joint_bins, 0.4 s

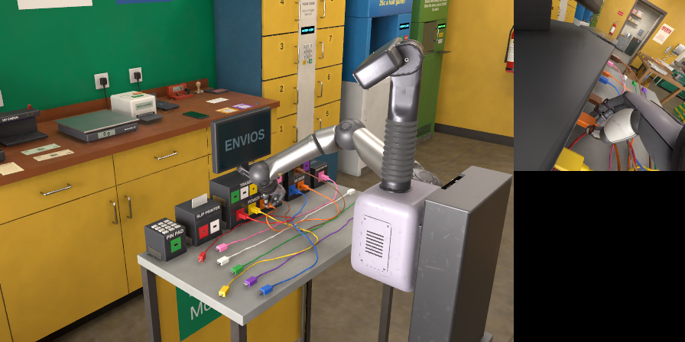R joints 112 23 43 79 80 82 -21, 605 -221 901, 37 -9 -92, -15 -99 3, 10, tips 12 28 105, 20 52 106, 4 49 105, -9 36 47. Torso joints 742. Base. Camera -410 949 1617, 63 -69 -36, -74 -67 -1

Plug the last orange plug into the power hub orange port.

127 127 128 126 128 128 127 60 127 108 133 129 142 130 129 142 131 129 126 132 128 128 128 128
